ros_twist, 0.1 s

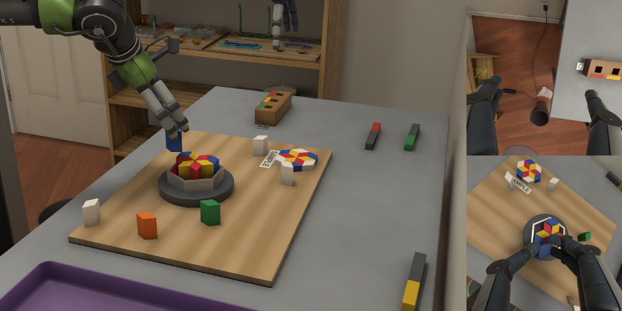R 412 -7 123, 50 14 -86, 62 -75 24, 12, tips 0 -15 145, 12 14 146, -12 15 147. L 433 584 147, 7 7 -99, 2 -100 -7, 126, tips 0 75 145, 12 -74 147, -12 -74 147. Camera 816 -798 491, -32 84 -43, 94 35 0

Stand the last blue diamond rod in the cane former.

right_twist: {linear: {x: 0.076, y: -0.076, z: -0.023}, angular: {x: -0.03, y: -0.01, z: 0.41}}
right_gripper: {position: 0.009}
right_thumb: {thumb_x: 0.000, thumb_y: 0.000, thumb_z: 0.000}
right_index: {index_x: 0.000, index_y: 0.000, index_z: 0.000}
right_middle: {middle_x: 0.000, middle_y: 0.000, middle_z: 0.000}
left_twist: {linear: {x: 0.000, y: 0.000, z: 0.000}, angular: {x: 0.00, y: 0.00, z: 0.00}}
left_gripper: {position: 0.126}
left_thumb: {thumb_x: 0.000, thumb_y: 0.000, thumb_z: 0.000}
left_index: {index_x: 0.000, index_y: 0.000, index_z: 0.000}
left_middle: {middle_x: 0.000, middle_y: 0.000, middle_z: 0.000}
